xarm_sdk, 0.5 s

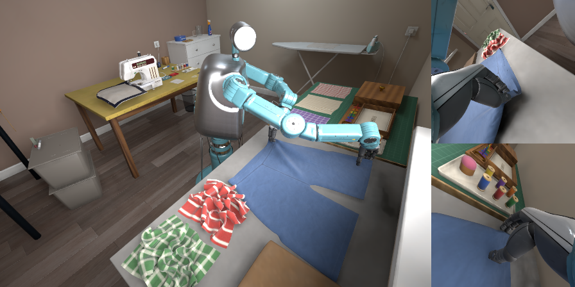R 683 -413 795, 0 -2 -100, 86 52 -1, 58, tips 15 10 124, 21 82 126, 4 83 126. L 292 -261 831, -4 -6 -100, 54 84 -8, 0, tips 16 -42 123, 21 -55 126, 5 -51 124. Base. Camera 60 -1164 1461, -7 81 -58, 100 3 -7
right.set_servo_cartesian([683.0, -413.3, 795.2, -179.6, 0.9, 121.1])
right.set_gripper_position(512)
right.move_thumb(15.0, 9.7, 124.3)
right.move_index(21.2, 82.3, 125.7)
right.move_middle(4.2, 82.8, 125.5)
left.set_servo_cartesian([292.1, -261.5, 830.9, -175.6, -0.2, 147.1])
left.set_gripper_position(0)
left.move_thumb(16.4, -42.2, 123.3)
left.move_index(20.7, -55.3, 125.5)
left.move_middle(4.5, -51.2, 123.7)
base.move(0.0, 0.0, 0.0)

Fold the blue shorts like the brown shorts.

right.set_servo_cartesian([679.2, -415.0, 792.2, -179.8, 0.9, 121.1])
right.set_gripper_position(0)
right.move_thumb(17.7, 51.7, 114.7)
right.move_index(20.5, 54.6, 120.1)
right.move_middle(4.2, 64.4, 121.7)
left.set_servo_cartesian([292.3, -261.6, 831.0, -175.6, -0.2, 147.1])
left.move_thumb(21.0, -78.2, 101.9)
left.move_index(19.2, -27.9, 111.1)
left.move_middle(5.0, -41.6, 118.3)
base.move(-0.1, -0.1, 0.0)
